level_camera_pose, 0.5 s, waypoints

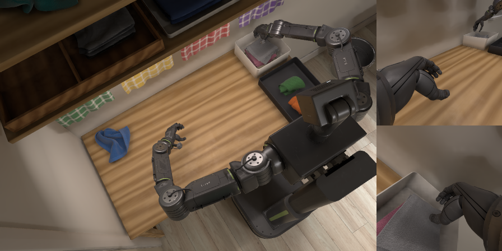R 251 1359 1022, -2 100 3, -51 -4 86, 34, tips 13 15 104, 18 63 105, 3 62 105, -10 63 102, -23 64 92. L -156 1341 490, 54 81 21, 22 10 -97, 41, tips 13 -13 104, 18 -67 105, 3 -67 105, -11 -68 103, -24 -69 92. Base. Camera 2288, -9 93 36, 100 10 0
R563840505498600503449496586034t500500500i500500500m500500500r500500500l500500500 L461835372554581521522510403041t500500500i500500500m500500500r500500500l500500500 B500500500

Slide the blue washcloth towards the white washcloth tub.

R566826486497600506449493586035r500501500 L461835372554581521522510403042
